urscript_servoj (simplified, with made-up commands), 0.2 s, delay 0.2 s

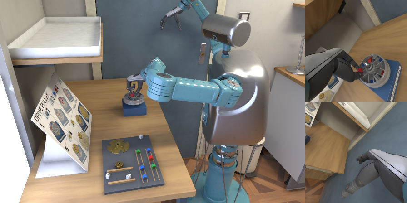R joints 158 68 -94 101 -80 103 -146, 418 -366 383, 0 0 -100, 100 0 0, 96, tips 15 -12 123, 21 106 124, 4 106 125. L joints 116 35 -100 118 55 -74 83, 541 86 128, 16 -2 -99, -98 13 -16, 2, tips 15 -33 124, 16 -57 125, 7 -45 63. Torso joints 244. Base. Camera 215 1153 694, 17 -86 -48, -98 -21 2
right: servoj([2.7541, 1.1801, -1.6408, 1.7594, -1.3879, 1.7995, -2.5465])
right: rq_move(0)
right: set_thumb([0.015, -0.012, 0.123])
right: set_index([0.021, 0.106, 0.124])
right: set_middle([0.004, 0.106, 0.125])
left: servoj([2.0332, 0.6076, -1.7432, 2.0594, 0.9588, -1.2858, 1.4540])
left: rq_move(249)
left: set_thumb([0.015, -0.033, 0.124])
left: set_index([0.016, -0.057, 0.125])
left: set_middle([0.007, -0.045, 0.063])
set_torso([0.244])
set_base([0.000, 0.000, 0.0000])

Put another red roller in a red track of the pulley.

right: servoj([2.7542, 1.1802, -1.6406, 1.7592, -1.3871, 1.7992, -2.5462])
left: servoj([2.0046, 0.5864, -1.7528, 2.0408, 0.9205, -1.2756, 1.4696])
left: rq_move(255)
left: set_thumb([0.017, -0.045, 0.120])
left: set_index([0.018, -0.046, 0.121])
set_base([0.000, 0.000, 0.0001])
